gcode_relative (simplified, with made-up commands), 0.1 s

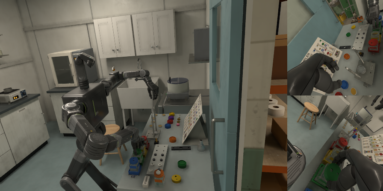R 313 -44 96, 0 -1 -100, -2 100 -1, 47, tips 14 12 124, 23 73 125, 6 74 126, -10 43 56, -22 42 51. L 351 416 303, 0 0 -100, -77 64 0, 27, tips 15 -26 125, 24 -67 125, 6 -68 125, -10 -40 66, -21 -39 60. Base. Camera 704 -1139 867, -25 91 -32, 97 23 -10

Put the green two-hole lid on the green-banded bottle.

T1 G91 G1 X0.3 Y0.5 Z-1.0 A-0.2 B-0.1 C-8.5 S31.7
T2 G91 G1 X0.0 Y0.0 Z0.0 A0.0 B0.0 C0.0 S27.0
